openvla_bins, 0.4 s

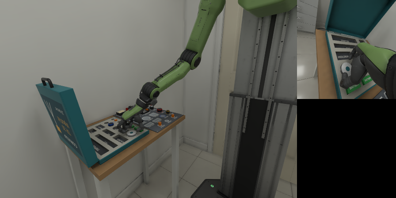R -82 162 641, 4 98 22, -99 7 -15, 31, tips 15 15 107, 16 79 108, 7 44 74, -10 40 66. Base. Camera 1159, -6 -96 -27

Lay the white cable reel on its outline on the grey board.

128 137 132 129 129 126 83 128 128 128 128 128 128 128 128 128 128 128 128 128 128 128
